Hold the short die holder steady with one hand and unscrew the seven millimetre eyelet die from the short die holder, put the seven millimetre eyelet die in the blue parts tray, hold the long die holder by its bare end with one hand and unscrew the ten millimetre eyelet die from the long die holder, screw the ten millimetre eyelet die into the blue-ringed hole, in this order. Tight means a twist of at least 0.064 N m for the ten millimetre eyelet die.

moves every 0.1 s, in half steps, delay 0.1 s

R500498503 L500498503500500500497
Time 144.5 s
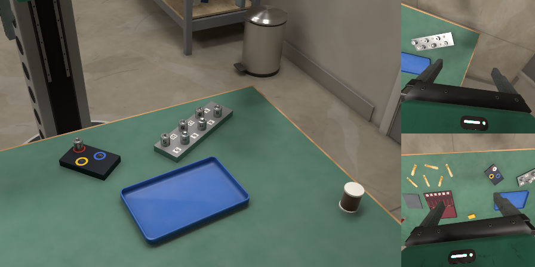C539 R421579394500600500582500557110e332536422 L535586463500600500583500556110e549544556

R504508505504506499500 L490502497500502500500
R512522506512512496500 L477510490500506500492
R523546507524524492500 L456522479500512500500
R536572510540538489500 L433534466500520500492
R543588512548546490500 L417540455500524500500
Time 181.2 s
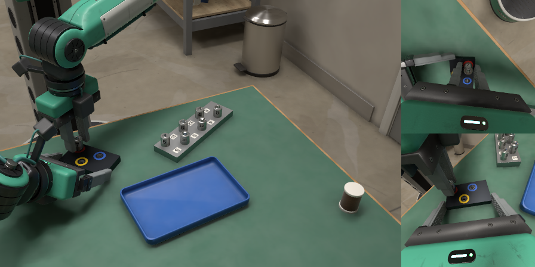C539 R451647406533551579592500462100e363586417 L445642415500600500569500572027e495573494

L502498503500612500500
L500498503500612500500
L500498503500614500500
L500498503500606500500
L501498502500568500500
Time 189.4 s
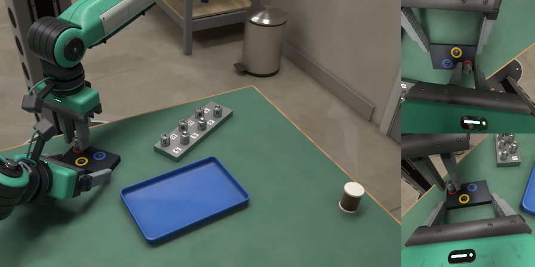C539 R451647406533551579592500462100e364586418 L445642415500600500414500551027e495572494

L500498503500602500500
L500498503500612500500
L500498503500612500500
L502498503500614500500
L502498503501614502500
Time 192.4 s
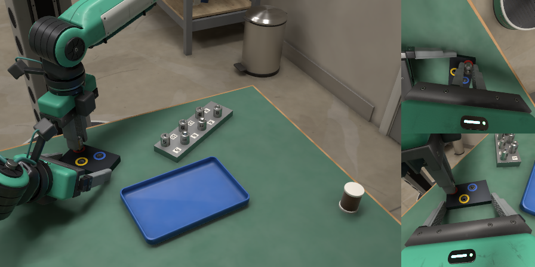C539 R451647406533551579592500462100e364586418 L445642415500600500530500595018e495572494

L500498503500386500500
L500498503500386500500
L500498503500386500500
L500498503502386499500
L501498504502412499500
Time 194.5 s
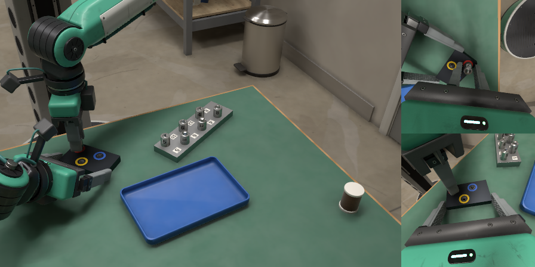C539 R451647406533551579592500462100e364586418 L445642415500600500502500600027e495572494

L501498504501614502500
L501498502500614500500
L501498502500614500500
L500498503500612500500
L500498503501612502500
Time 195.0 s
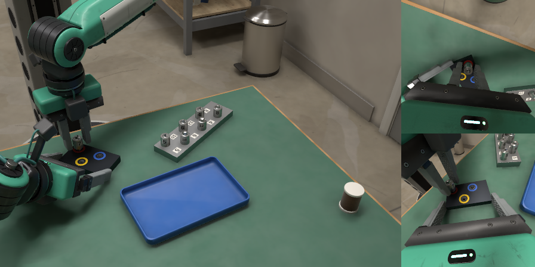C539 R451647406533551579592500461100e363586418 L445642415500600500592499538027e495573494

L500498503501614502500
L500498503500590500500
L501498504498544501500
L502498503
L501498502500500500500
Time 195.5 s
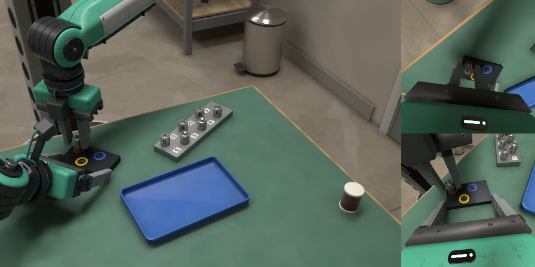C539 R451647406533551579592500461100e364586418 L445642416500600500595500468027e495573494

L500498503500500500473
hold
hold
hold
L500498503500474500500
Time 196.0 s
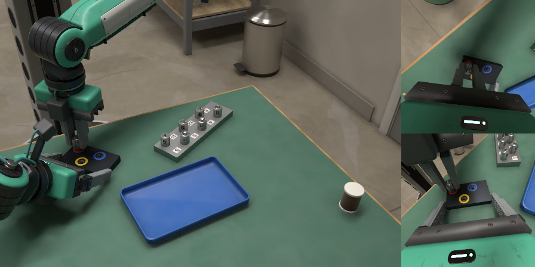C539 R451647406533551579592500462100e363586418 L445642415500600500595500468018e495573494

L500498503500430500500
L500498503499398498500
L500498503499388498500
L500498503500386500500
L500496503500386500500
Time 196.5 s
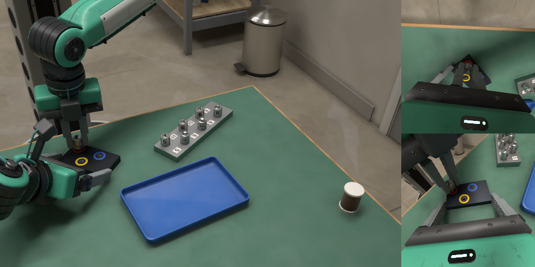C539 R451647406533551579592500462100e364586418 L445642415500600500591500541018e495573494

L500496503500386500500
L500498503500386500500
L500498503499386498500
L500498503499388498500
L500496503500386500500
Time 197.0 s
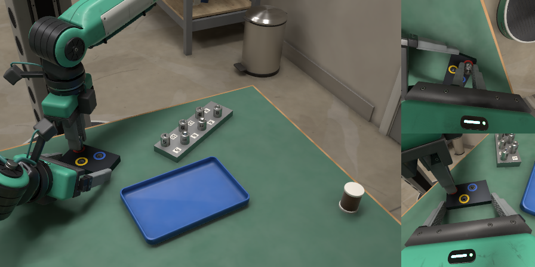C539 R451647406533551579592500462100e364586418 L445642415500600500510500600018e495573494

L500496503500386500500e495492496
L500496503500386500500
L500498503500386500500
L500498503500412500500
L500498503500456500500
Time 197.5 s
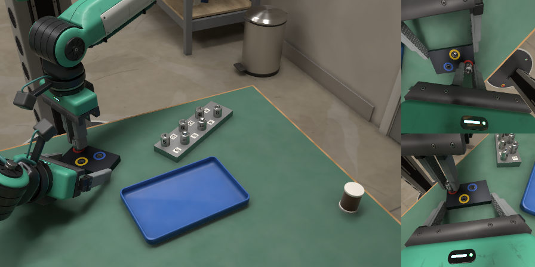C539 R451647406533551579592500462100e363586418 L445642415500600500417500556018e495571494

hold
hold
hold
L500498503500500500510
hold
hold
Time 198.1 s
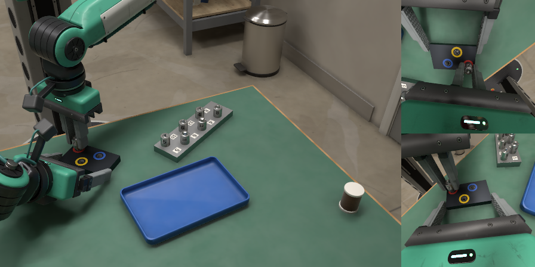C539 R451647406533551579592500462100e363586418 L445642415500600500414500551028e495571494

L502498503
L502498503500526500500
L502496503500570500500
L500496503500602500500
L500498503500612500500
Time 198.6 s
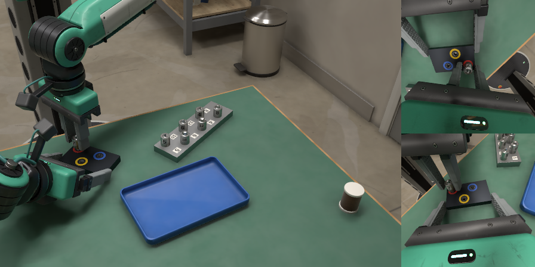C539 R451647406533551579592500462100e363586418 L445641415500600500428500569028e495571494

L500498503500614500500
L502498503500614500500
L502498503500614500500
L501498504501614502500
L500498503501614502500
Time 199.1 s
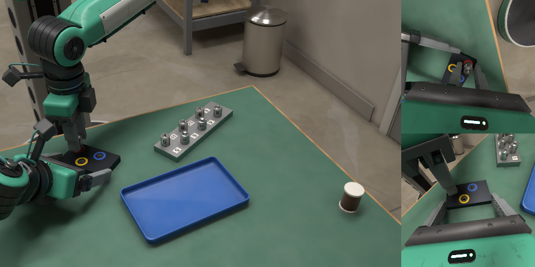C539 R451647406533551579592500462100e363586417 L445641415500600500523500597028e495572494

L500498503500614500500
L500498503500614500500
L501498502500614500500
L501498502500588500500
L501498504500544500500
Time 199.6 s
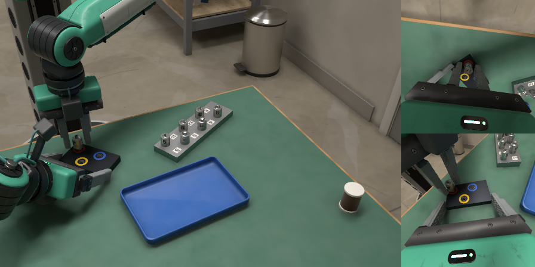C539 R451647406533551579592500462100e363586417 L445641415500600500596500529028e495572494

hold
hold
L501498502500500500472
hold
L500498503
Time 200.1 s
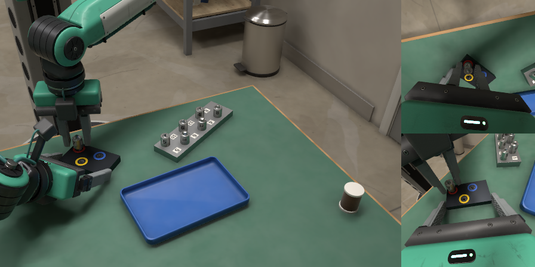C539 R451647406533551579592500461100e363586417 L445641415500600500600500509019e495572494

hold
L500498503498474501500
L500498503498430501500
L500498503500398500500
L500498503500388500500
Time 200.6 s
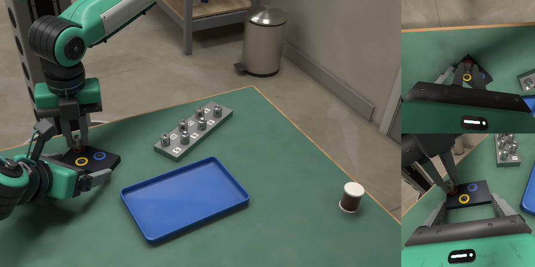C539 R451647406533551579592500462100e363586417 L445641415500600500595500532018e495572494

L500498503500386500500
L500498503500386500500
L500498503499386498500
L500498503499388498500
L500498503500388500500
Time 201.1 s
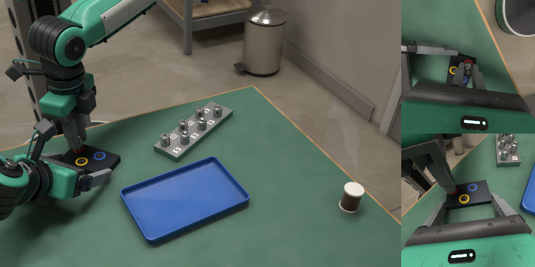C539 R451647406533551579592500462100e363586417 L445641415500600500510500600018e495572494

L500498503500386500500
L500498503500386500500
L500498503500386500500
L500498503499412498500
L500498503500456500500
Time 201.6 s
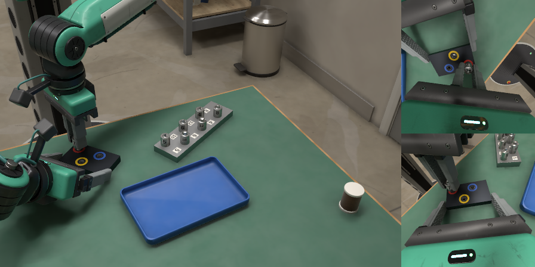C539 R451647406533551579592500462100e363586418 L445641415500600500420500560018e495571494

L500498503500488500500
hold
hold
L500498503500500500510
hold
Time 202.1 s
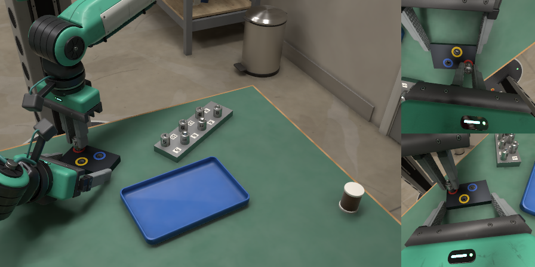C539 R451647406533551579592500462100e363586417 L445641415500600500414500551018e495571494

hold
hold
L502498503500526500500
L502498503500570500500
L500498503500602500500
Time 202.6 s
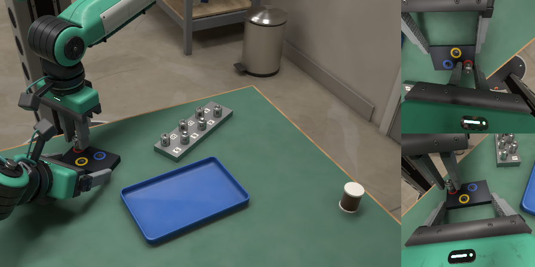C539 R451647406533551579592500462100e363586417 L445641415500600500428500569028e495572494

L500498503500612500500
L500498503500612500500
L502498503500614500500
L502498503501614502500
L500498503501614502500
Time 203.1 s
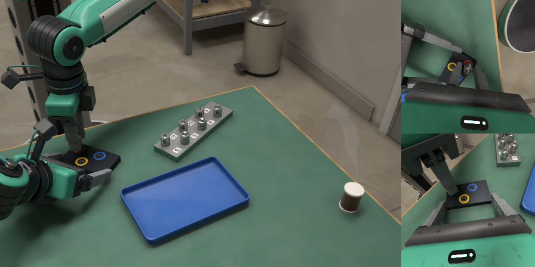C539 R451647406533551579592500462100e363586417 L445641415501600500513500599028e495572494

L500500503498614501500
L500500503498614501500
L502498503500614500500
L500498503500614500500
L500498503500588500500
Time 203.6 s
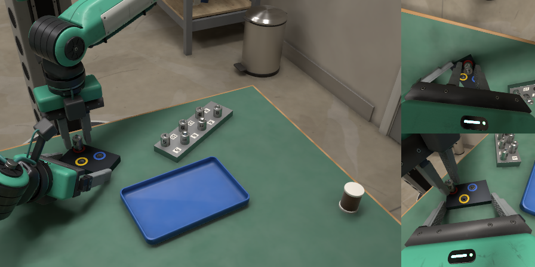C539 R451647406533551579592500462100e363586417 L445641415500600500596500529028e495572494

L500498503500544500500
hold
hold
L502498503500500500472
hold
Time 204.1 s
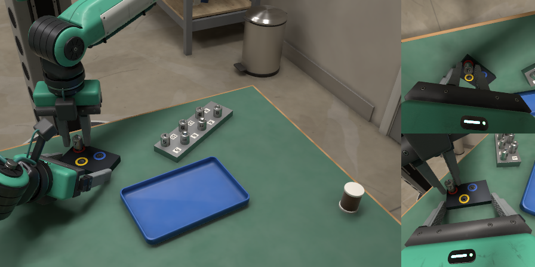C539 R451647406533551579592500462100e363586417 L445641415500600500600500509018e495573494

L500498503
hold
L500498503500474500500
L500498503500430500500
L500498503500398500500
L500498503500388500500
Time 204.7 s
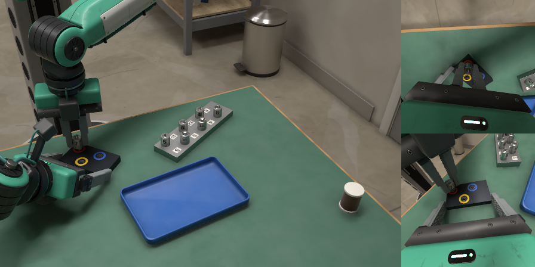C539 R451647406533551579592500461100e363586417 L445641415500600500591500541018e495573494

L500498503500386500500
L500498503500386500500
L500498503500386500500
L500498503500386500500
L500498503500388500500
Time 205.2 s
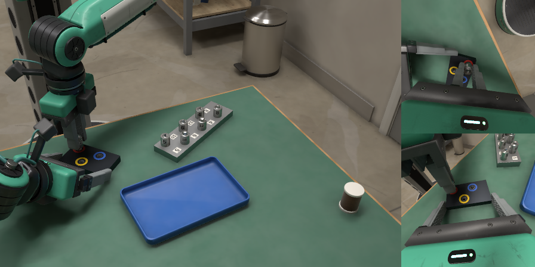C539 R451647406533551579592500462100e363586417 L445641415500600500520500598018e495572494

L500498503500386500500
L500498503500386500500
L501498504502386499500
L501498504502412499500
L500498503500456500500
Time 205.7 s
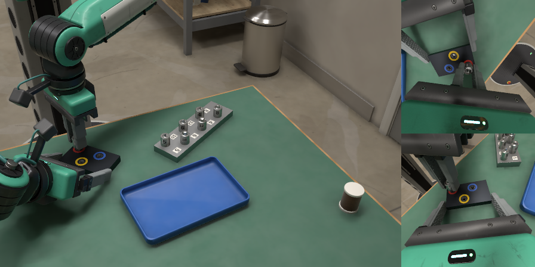C539 R451647406533551579592500462100e363586417 L445641415500600500425500567018e495572494

L500498503500488500500
hold
hold
L500498503500500500510
hold
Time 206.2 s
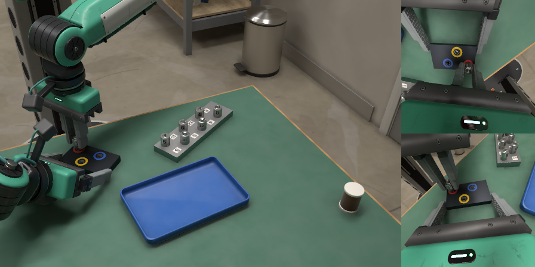C539 R451647406533551579592500462100e363586417 L445641415500600500414500551018e495572494

hold
L502498503
L502498503500526500500
L502498503500570500500
L500498503500602500500
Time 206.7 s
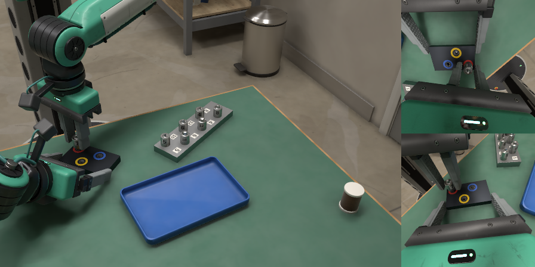C539 R451647406533551579592500462100e363586417 L445641415500600500428500569028e495572494

L500498503500612500500
L500498503500614500500
L501498504500614500500
L501498504500614500500
L501498502501612502500
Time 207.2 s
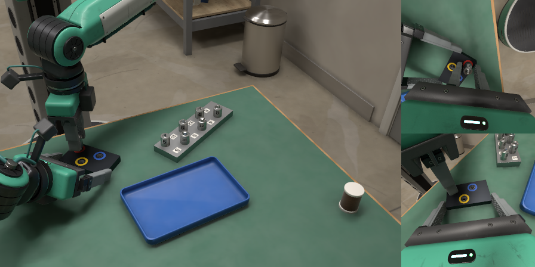C539 R451647406533551579592500462100e363586417 L445641416501600500523500597028e495572494

L501498502501614502500
L500498503500614500500
L500496503498594501500
L500496503500558500500
L502498503500528500500
